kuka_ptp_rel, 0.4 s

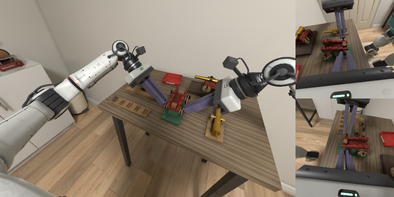R joints 86 34 -79 93 -74 62 -28, 510 10 73, 8 65 -75, 99 -12 0, 6. L joints 66 38 -47 77 -71 90 -61, 524 116 74, -9 -75 -66, -99 12 0, 16. Torso joints 209. Base. Head 22 39. Camera 149 32 389, 72 29 -63, 37 -93 0

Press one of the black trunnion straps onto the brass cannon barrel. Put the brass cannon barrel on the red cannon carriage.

R: PTP_REL {A1 0.25, A2 0.66, A3 0.09, A4 0.64, A5 -0.04, A6 0.04, A7 0.62}
R: GRIP(19.7)
L: PTP_REL {A1 0.17, A2 0.37, A3 0.18, A4 0.01, A5 0.09, A6 0.06, A7 0.28}
L: GRIP(19.7)
